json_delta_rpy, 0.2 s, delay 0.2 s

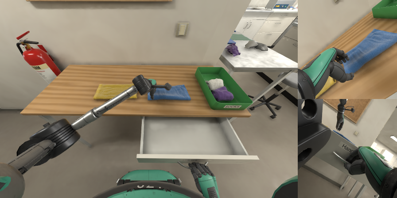R 196 -216 711, 72 17 -67, 67 6 74, 0, tips 17 47 121, 21 57 125, 4 51 123, -12 50 121, -27 59 109. L 550 -28 884, 13 -13 -98, -98 15 -15, 47, tips 15 -16 124, 21 -78 126, 4 -78 126, -13 -78 121, -28 -81 109. Base. Head 0 43. Camera 129 0 1316, 66 0 -75, 0 -100 0

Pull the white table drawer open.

{"right": {"position": {"x": -4.8, "y": 0.1, "z": 0.0}}}
